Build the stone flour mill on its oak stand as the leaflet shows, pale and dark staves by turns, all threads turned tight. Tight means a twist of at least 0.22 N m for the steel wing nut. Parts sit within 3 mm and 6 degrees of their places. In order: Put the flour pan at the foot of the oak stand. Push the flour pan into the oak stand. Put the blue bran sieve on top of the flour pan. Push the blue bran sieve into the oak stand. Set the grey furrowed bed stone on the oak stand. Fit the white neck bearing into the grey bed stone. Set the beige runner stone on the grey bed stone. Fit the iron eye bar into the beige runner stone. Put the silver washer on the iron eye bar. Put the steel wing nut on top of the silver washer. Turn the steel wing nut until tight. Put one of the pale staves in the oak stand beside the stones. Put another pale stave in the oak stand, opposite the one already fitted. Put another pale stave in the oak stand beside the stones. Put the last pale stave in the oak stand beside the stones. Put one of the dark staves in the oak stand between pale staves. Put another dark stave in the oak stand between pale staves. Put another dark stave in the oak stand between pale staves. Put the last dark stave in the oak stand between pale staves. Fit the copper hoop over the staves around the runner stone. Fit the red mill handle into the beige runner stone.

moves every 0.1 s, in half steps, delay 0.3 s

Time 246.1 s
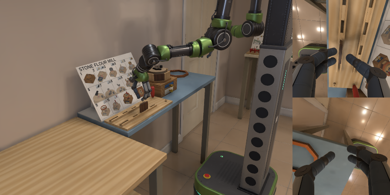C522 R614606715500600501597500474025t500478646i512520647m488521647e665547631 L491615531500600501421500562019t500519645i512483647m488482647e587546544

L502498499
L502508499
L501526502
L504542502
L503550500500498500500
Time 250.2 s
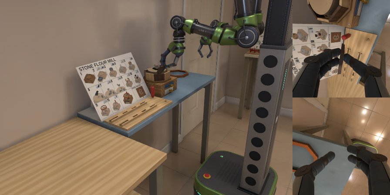C522 R614606715500600500597500474025t500478646i512520647m488521647e665547631 L527585577451584522556550434003t500511645i512492647m488491647e617543534

L539500585437626481500
L540502597437626474500
L535506605443628475500
L527510611454632481500
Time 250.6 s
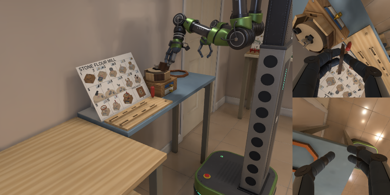C522 R614606715500600501597500474025t500478646i512520647m488521647e665547631 L532585589470593519495519402003t500512645i512492647m488491646e607545535

L518516608469634490500
L510520603480632497500
L504528585488612501500
L501538563494584502500
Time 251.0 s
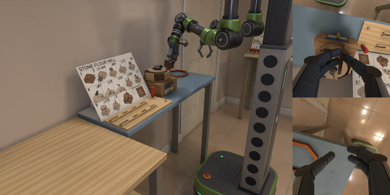C522 R614606716500600500597500474025t500478646i512520647m488521647e665547631 L538587606491600502431495428003t500512645i512492647m488491646e598547545

L499538537498550501500
L500526517500526500500
hold
hold
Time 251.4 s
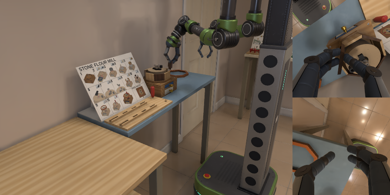C522 R614606715500600500597500474025t500478646i512520647m488521647e665547631 L538591620492600499402492481003t500512645i512492647m488491646e597547546

L502500499
hold
L500502497503498500500
L500514497504494499500
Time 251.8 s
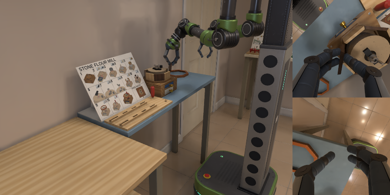C522 R614606715500600500597500474025t500478646i512520647m488521647e665547631 L538594622492600500401492488003t500512645i512492647m488491646e597547546

L498528497506490501500
L495538496
L492540496
L494534495
L495526496
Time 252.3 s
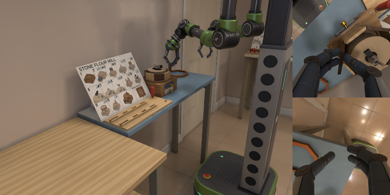C522 R614606715500600500597500474025t500478646i512520647m488521647e665547631 L538597622492600501401492485003t500512645i512492647m488491646e597547546

L499518498
L499514498
L502508499
hold
